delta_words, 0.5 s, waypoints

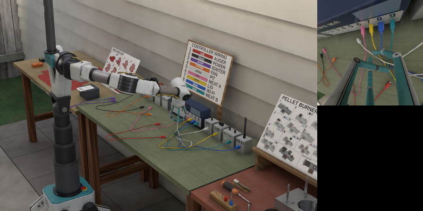R 115 1262 2709, 2 91 42, -5 42 -91, 43, tips 0 53 154, 13 7 199, -13 8 199. Base. Camera 1330, 0 40 92, 100 0 0

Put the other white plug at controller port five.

R left 4 down 17 away 16 close 2t500500500i498499500m502499500 B500500500
